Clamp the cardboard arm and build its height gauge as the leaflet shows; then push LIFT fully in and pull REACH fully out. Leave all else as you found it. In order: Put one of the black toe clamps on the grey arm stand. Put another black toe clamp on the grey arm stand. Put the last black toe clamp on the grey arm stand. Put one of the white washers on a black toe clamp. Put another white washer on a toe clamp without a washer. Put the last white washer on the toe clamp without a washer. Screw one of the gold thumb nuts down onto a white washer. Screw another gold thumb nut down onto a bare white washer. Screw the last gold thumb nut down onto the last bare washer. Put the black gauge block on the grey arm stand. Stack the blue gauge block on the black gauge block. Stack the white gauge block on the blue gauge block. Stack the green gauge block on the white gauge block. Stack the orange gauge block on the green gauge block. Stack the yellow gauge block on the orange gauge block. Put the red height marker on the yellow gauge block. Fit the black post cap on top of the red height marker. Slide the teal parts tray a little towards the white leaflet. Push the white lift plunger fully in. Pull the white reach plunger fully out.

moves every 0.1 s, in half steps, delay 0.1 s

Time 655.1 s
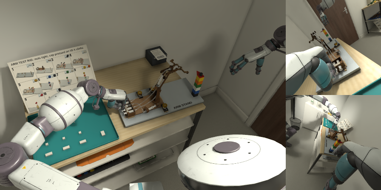C548 R650695475500600500400500500119t521486652i530630654m506630655e691639370 L477732438516598508409518462000t530446600i526439654m509445593e390676329

L493508497i501503499
L491508496i501504499
L491510496
L493510497
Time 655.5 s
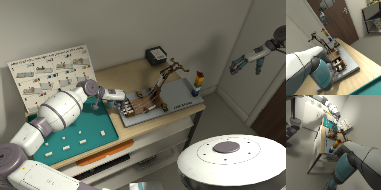C548 R650695475500600500400500500119t521486652i530630654m506630655e691639370 L476732438516598508409518462000t530445600i526439654m509445593e390676328

L493510497
L491510496i500505498
L491510496
L491510496
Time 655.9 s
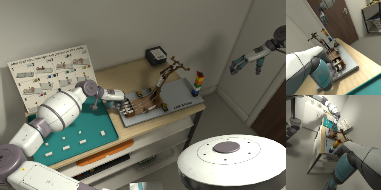C548 R650695475500600500400500500119t521486652i530630654m506630655e691639370 L475732437517598508409518462000t530445600i526440654m509445593e390676327

L493510497
L493510497
L491510496
L491510496
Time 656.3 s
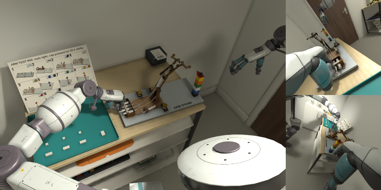C548 R650695475500600500400500500119t521486652i530630654m506630655e691639370 L474732437517598508409519462000t530445600i526440654m509445593e389676326

L493510497
L493510497
hold
Li501504499
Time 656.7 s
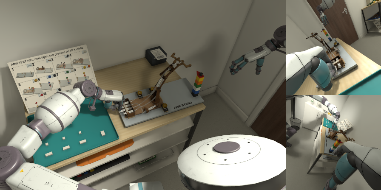C548 R650695475500600500400500500119t521486652i530630654m506630655e691639370 L473732436517598508409519462000t530445600i526439654m509445593e389677325

hold
L496508498i501506498
L498504499i501508497
L500496500
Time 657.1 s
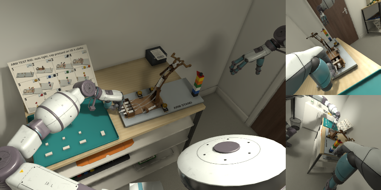C548 R650695475500600500400500500119t521486652i530630654m506630655e691639371 L473732436517598508409518462000t530445600i526439654m509445593e389676325

L501488498e500488500
L501480498i501505498
L500472500i500501500
L500474500i500499501
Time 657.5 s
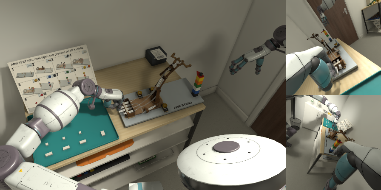C548 R650695476500600500400500500119t521486652i530630654m506630655e691638371 L473729436516598508409518462000t530445600i527445652m509445593e389675325

L500484500i500498501
Li500498501
hold
hold
L494486498
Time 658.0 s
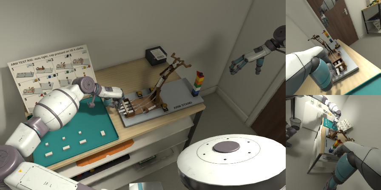C548 R650695476500600500400500500119t521486652i530630654m506630655e691638371 L473726436516598508409518462000t530446600i526440654m509445593e389674325

L487472495
L481462488
L477458482
L473454476
